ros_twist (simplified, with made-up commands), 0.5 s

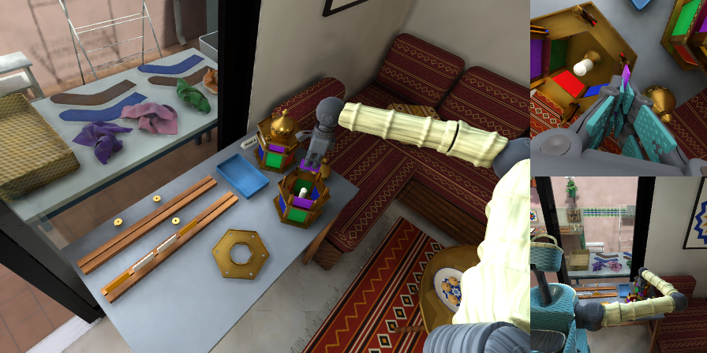R 641 -569 197, -1 0 -100, 60 -80 0, 2. Base. Camera 278 83 948, 42 -48 -77, -63 -76 13

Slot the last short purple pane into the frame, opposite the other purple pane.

twist: {linear: {x: 0.000, y: -0.001, z: -0.012}, angular: {x: 0.00, y: 0.00, z: 0.00}}
gripper: {position: 0.000}
cmd_vel: {linear: {x: 0.000, y: 0.000}, angular: {z: 0.000}}
